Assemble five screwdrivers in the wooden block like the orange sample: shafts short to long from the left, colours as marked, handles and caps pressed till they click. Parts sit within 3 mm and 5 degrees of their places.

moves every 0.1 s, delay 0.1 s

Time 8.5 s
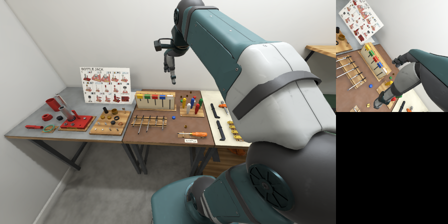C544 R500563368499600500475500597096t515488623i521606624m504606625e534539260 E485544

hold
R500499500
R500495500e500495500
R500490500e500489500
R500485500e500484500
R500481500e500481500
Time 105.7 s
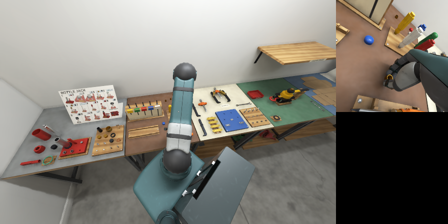C552 R513717367499599490513510599012t515532625i521560626m504559626e515575353 E454552

Rt500508498i500497499
Ri499497499m500498499
Ri499496499m500497499
hold
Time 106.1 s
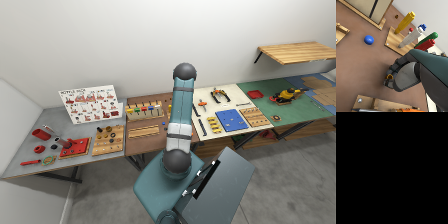C552 R513718367499599490513510599011t515534624i521560625m504560625e515575353 E454552

hold
R499487501
R495475503500498500500
R484468508500495500500
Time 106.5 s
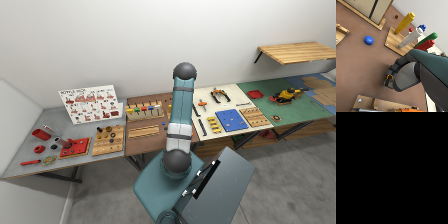C552 R513715367499599490513510599011t515533624i521559625m504560625e515572351 E454552

R474466515500491500500t501507498
R467467519500489500500
R464469520500489500500
R462471521501490501500
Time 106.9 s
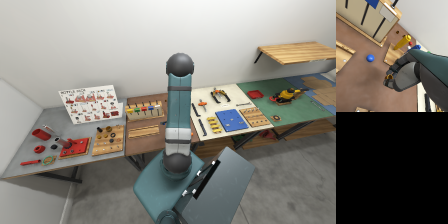C552 R503701373500600490501510600011t515534624i521559625m504560625e507558339 E454552

R461472522501490501500
R461472522501490500500
R461472521501490500500
R461473521501491501500
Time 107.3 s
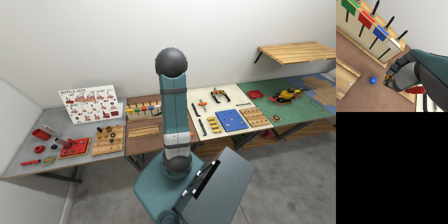C552 R487688382502600491485509598011t515534624i521559625m504560625e499551329 E454552

R460473521501492501500
R461473521500493501500
R461472521501493501500
R461473521501493501500
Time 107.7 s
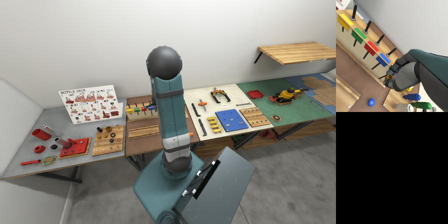C552 R471676392502600492473508596011t515534624i521559625m504560625e494548323 E454552

R461474521501493500500
R461476521501494500500
R464480519500495501500
R471490515500496501500
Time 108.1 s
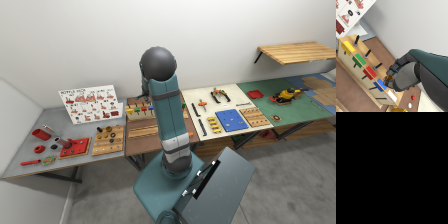C552 R454665401503600494463507593011t515534624i521559625m504560625e490547322 E454552

R479498511501497500500
R489501505
R496500501
hold
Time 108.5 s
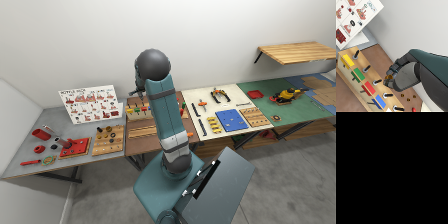C552 R445662406503600494459507591011t515534624i521559625m504560625e486550324 E454552

hold
R500511500500500500500
R499521500t499506499i500495499
R499522501
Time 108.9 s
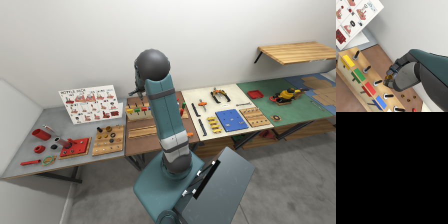C552 R445664407503600494459506591011t515534624i521559625m504560625e486551326 E454552

R500518501
R501518500
R501522499t501507498i500496499
R500523500
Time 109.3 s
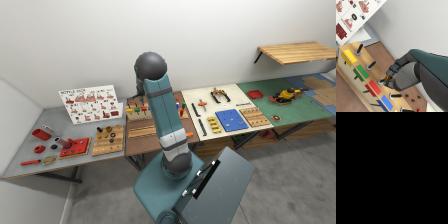C552 R445673407503600494459506591011t514533625i521559626m504560625e484554330 E454552

R500521500t501505498i500497499
R500512499t500501500i500499500m500499500
Rt500499500i500501500m500501500
Rt500497500i500503500m500503500
